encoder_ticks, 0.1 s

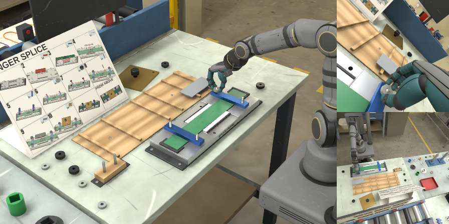R joints 43 4 35 119 -2 21 0, 494 -51 59, 0 0 -100, 99 -12 0, 17, tips 13 23 104, 20 53 105, 5 53 105. Torso joints 427. Base. Camera -285 1113 953, 53 -62 -58, -77 -64 -2
2542,2093,2450,3397,2021,2288,2044,17,13,23,104,20,53,105,5,53,105,427,0,0,2048

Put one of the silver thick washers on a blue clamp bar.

2538,2098,2448,3404,2011,2277,2052,2,13,31,102,19,52,104,5,47,103,427,0,0,2048
